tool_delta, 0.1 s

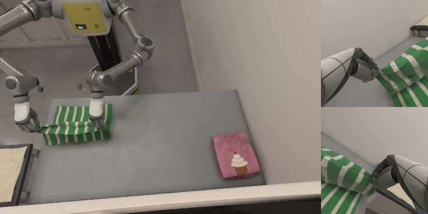R -612 873 310, 7 96 -25, 8 -26 -96, 0, tips 18 48 131, 23 63 135, 6 61 135, -11 57 132. L -305 870 334, -3 97 -26, -8 25 96, 0, tips 19 -52 131, 24 -63 137, 5 -57 135, -11 -53 132. Base. Camera 1844, 3 89 45, 100 -3 0

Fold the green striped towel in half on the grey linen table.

R499525492499500500500t503525487i498481492m500490495r500500500 L502476493501500500500t502476487i497524489m501508496r500499500
